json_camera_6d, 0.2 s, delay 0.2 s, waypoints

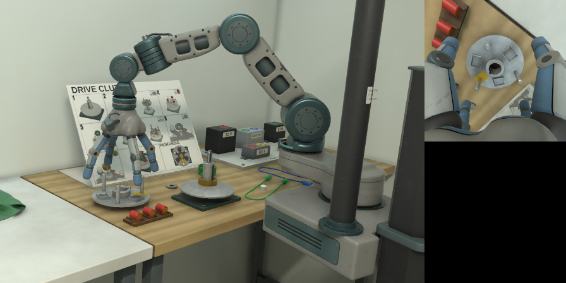R -231 71 1405, -7 97 23, -55 -23 80, 160, tips 0 -92 157, 93 0 157, 0 92 157, -93 0 158. Base. Camera 1315, 7 -97 -23
{"arm": {"position": [-0.231, 0.071, 1.405], "rotation": [-0.835, 0.071, -0.546, -0.547, -0.231, 0.805], "gripper": 0.160, "thumb": [0.000, -0.092, 0.157], "index": [0.093, 0.000, 0.157], "middle": [0.000, 0.092, 0.157], "ring": [-0.093, 0.000, 0.158]}, "base": [0.000, 0.000, 0.000]}

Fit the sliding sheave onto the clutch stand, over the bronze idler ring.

{"arm": {"position": [-0.235, 0.125, 1.417], "rotation": [-0.835, 0.070, -0.546, -0.546, -0.232, 0.805], "gripper": 0.160, "thumb": [0.000, -0.092, 0.157], "index": [0.093, 0.000, 0.158], "middle": [0.000, 0.092, 0.158], "ring": [-0.093, 0.000, 0.158]}, "base": [0.000, 0.000, 0.000]}
